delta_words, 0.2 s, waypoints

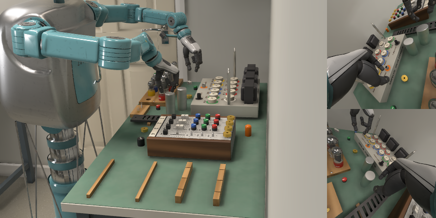R -16 523 1577, -10 98 16, 97 6 24, 14, tips 15 26 124, 16 67 126, 6 43 74. L 97 511 1809, 0 100 0, -67 0 74, 12, tips 15 -28 124, 15 -66 125, 7 -44 74. Base. Camera 643, -2 36 93, 100 6 0

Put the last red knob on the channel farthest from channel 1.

R left 23 down 2 away 50 tipaway 2 cw 3 tipright 1 open 1t500499501i499500500m500500500 L right 0 open 1t500500500i500500500m500500500 B500500500
